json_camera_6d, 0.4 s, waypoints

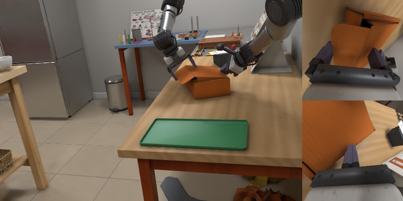R 329 -134 1340, -40 34 85, 27 -84 47, 0. L 154 -137 1390, 57 76 33, 82 -56 -13, 94. Base. Camera 469, -12 -93 -35
{"right": {"position": [0.329, -0.134, 1.340], "rotation": [-0.876, -0.415, -0.245, 0.269, -0.843, 0.467], "gripper": 0.000}, "left": {"position": [0.154, -0.137, 1.390], "rotation": [-0.086, -0.339, 0.937, 0.819, -0.559, -0.127], "gripper": 0.094}, "base": [0.000, 0.000, 0.000]}

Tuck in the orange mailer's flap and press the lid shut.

{"right": {"position": [0.327, -0.129, 1.341], "rotation": [-0.879, -0.413, -0.240, 0.265, -0.840, 0.473], "gripper": 0.000}, "left": {"position": [0.188, -0.160, 1.384], "rotation": [-0.086, -0.343, 0.936, 0.845, -0.523, -0.114], "gripper": 0.094}, "base": [0.000, 0.000, 0.000]}
